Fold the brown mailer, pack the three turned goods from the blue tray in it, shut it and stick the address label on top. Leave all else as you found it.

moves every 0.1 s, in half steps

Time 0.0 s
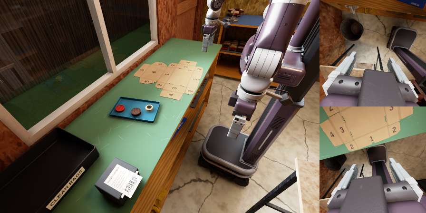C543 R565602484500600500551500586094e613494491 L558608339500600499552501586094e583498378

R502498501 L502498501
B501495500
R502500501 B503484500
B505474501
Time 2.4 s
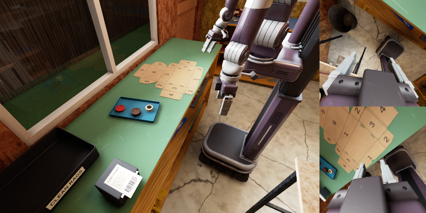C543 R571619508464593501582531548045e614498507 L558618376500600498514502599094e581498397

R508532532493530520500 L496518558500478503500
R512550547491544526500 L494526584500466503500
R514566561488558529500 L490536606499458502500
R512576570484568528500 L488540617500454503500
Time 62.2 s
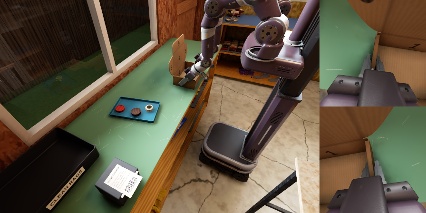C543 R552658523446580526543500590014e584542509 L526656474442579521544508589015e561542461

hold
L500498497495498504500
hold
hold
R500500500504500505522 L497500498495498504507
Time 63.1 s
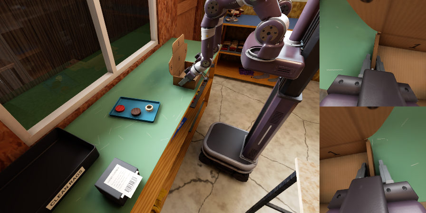C543 R552656523445579527543500590036e585542508 L526656473442579521544509589016e561542461

R499494502 L498526496498498503507
R499496502 L498530496
L499534494496498502507
L498532496
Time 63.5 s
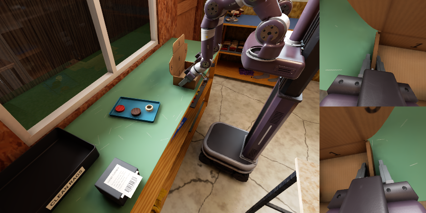C543 R552656523444579526543500590036e585541508 L526657473442579520544509589017e560543461

L498530496498498503507
hold
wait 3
R494502501
hold
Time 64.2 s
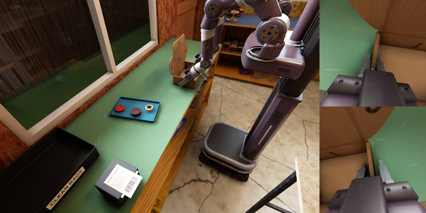C543 R552656523444579526543500590036e585541508 L526658473443579520544509589016e560543461

hold
hold
R496500502502500497503 L498518499500498503522
R496498502505500496500 L498508499503498502500
R500488500507500498500 L501490498505498504500
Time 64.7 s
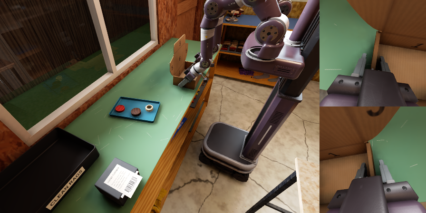C543 R551656524445579528543498590039e585541508 L526658473444580520544508590038e560543461

R507476498507500498500 L504468501506500505500
R512458497 L512448497505500504500
R522444494 L519438489503500502500
R537438498499500502500 L525434477503500502500
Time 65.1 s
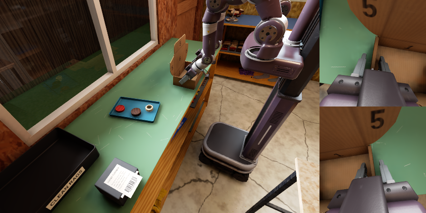C543 R553648523446579530543495590039e587533506 L528649472443579523543505590038e562534458

R552438502498500503500 L529432462506500502500
R565440504497500508500 L535434448506500502500
R571444506497500508500 L537436442506500502500
R557456508496500505500 L532450452506500502500
